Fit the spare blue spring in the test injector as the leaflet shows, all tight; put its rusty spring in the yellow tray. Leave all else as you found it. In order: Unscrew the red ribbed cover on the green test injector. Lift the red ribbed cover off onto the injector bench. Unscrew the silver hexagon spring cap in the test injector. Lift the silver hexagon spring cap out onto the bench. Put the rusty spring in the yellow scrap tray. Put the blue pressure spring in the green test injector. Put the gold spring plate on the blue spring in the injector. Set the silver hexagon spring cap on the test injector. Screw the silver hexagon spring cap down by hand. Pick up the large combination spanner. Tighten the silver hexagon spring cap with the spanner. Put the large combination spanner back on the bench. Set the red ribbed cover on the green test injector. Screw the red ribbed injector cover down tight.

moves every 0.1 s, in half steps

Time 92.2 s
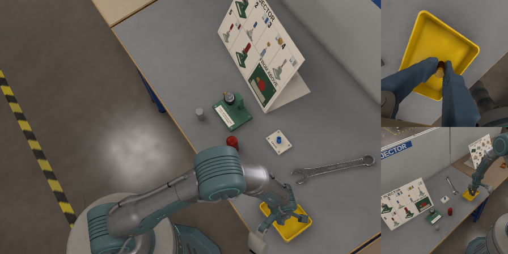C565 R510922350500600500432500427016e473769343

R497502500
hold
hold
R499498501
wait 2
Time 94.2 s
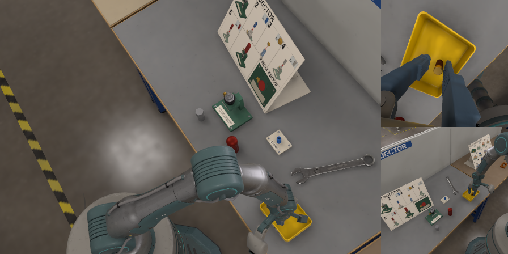C565 R509918349500600500432500427032e470766342

R498434518500500500504
R499438552
R501454584
R501472602
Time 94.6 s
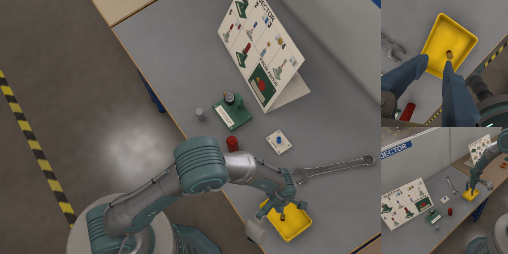C565 R510906359500600500432500427036e463759347

R502484612
R501492616
R500496619
R500498619
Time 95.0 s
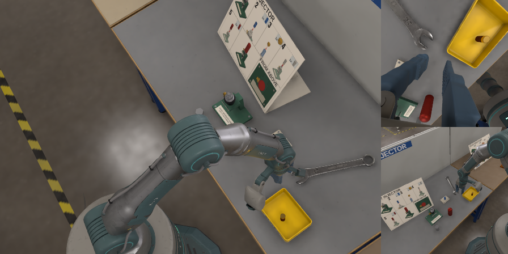C565 R511904384500600499432499427036e460762360

R500502616
R502506612
R502512603
R500518592
